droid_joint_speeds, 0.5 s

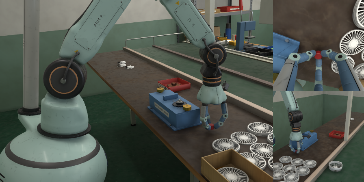R joints 29 23 113 9 34 76, 370 -219 29, 0 0 -100, -37 -93 0, 16, tips 0 -17 146, 14 8 146, -13 8 146. Torso joints 155. Camera -306 -776 466, 53 78 -33, 82 -58 -7

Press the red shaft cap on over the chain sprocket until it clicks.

[-0.10, -0.35, 0.06, -0.08, 0.28, 0.18, 0.99, 0.000, 0.000, 0.000, 0.000, 0.000, 0.000, 0.000, 0.000, 0.000, 0.000]
